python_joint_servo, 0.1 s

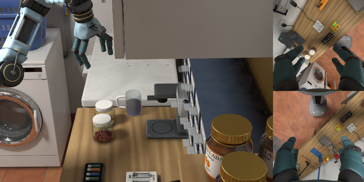R joints 164 -4 -128 56 -11 111 138, 349 8 217, 0 0 -100, 0 100 0, 112, tips 19 -66 131, 19 66 131, -19 66 131, -19 -66 131. L joints 23 137 2 102 -51 103 -86, 319 432 124, 5 18 -98, -5 -98 -18, 75, tips 19 45 131, 19 -46 131, -19 -46 131, -19 46 131. Torso joints 851. Camera 1312 -329 716, -63 59 -50, 70 72 -2
right.servo_j([2.870, -0.070, -2.230, 0.977, -0.184, 1.935, 2.406])
right.gripper.move(0.112)
right.move_thumb(0.019, -0.066, 0.131)
right.move_index(0.019, 0.066, 0.131)
right.move_middle(-0.019, 0.066, 0.131)
right.move_ring(-0.019, -0.066, 0.131)
left.servo_j([0.399, 2.389, 0.031, 1.788, -0.886, 1.803, -1.496])
left.gripper.move(0.075)
left.move_thumb(0.019, 0.045, 0.131)
left.move_index(0.019, -0.046, 0.131)
left.move_middle(-0.019, -0.046, 0.131)
left.move_ring(-0.019, 0.046, 0.131)
torso.move(0.851)

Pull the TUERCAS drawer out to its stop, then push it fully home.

right.servo_j([2.872, -0.068, -2.230, 0.980, -0.184, 1.935, 2.406])
left.servo_j([0.310, 2.373, 0.103, 1.908, -1.077, 1.667, -1.422])
left.gripper.move(0.056)
left.move_thumb(0.019, 0.034, 0.131)
left.move_index(0.019, -0.035, 0.131)
left.move_middle(-0.019, -0.035, 0.131)
left.move_ring(-0.019, 0.035, 0.131)
